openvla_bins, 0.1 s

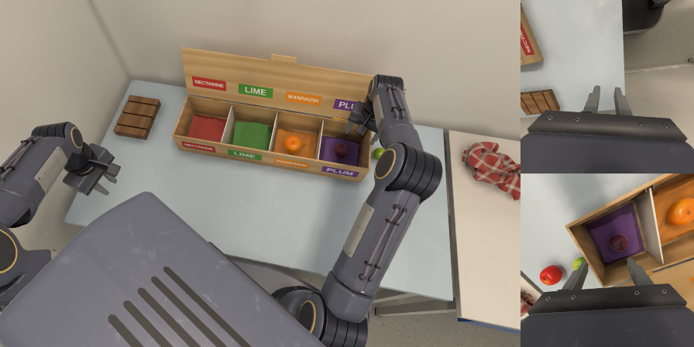R 321 -123 1004, 1 41 91, -87 -45 21, 74. L -403 31 829, 1 43 90, -39 83 -39, 26. Base. Camera 1003, 0 -43 -90

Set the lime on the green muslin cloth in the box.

132 128 127 129 133 138 171 128 128 128 128 128 128 60 128 128 128
